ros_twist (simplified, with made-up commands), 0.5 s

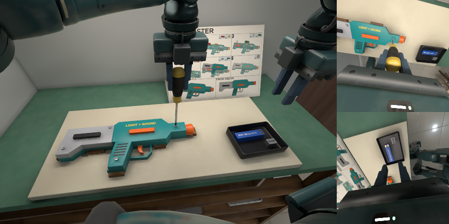R 317 -394 221, 0 0 -100, -98 20 0, 30. L 432 -164 227, 0 0 -100, -25 -97 0, 29. Base. Head -19 43. Camera 108 -27 460, 69 -24 -68, -33 -95 0

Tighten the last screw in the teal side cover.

right_twist: {linear: {x: 0.000, y: 0.000, z: 0.000}, angular: {x: 0.00, y: 0.00, z: 0.00}}
right_gripper: {position: 0.030}
left_twist: {linear: {x: 0.000, y: -0.003, z: 0.001}, angular: {x: -0.02, y: 0.00, z: 2.18}}
left_gripper: {position: 0.000}
cmd_vel: {linear: {x: 0.000, y: 0.000}, angular: {z: 0.000}}
head: {pan: 0.00, tilt: 0.00}
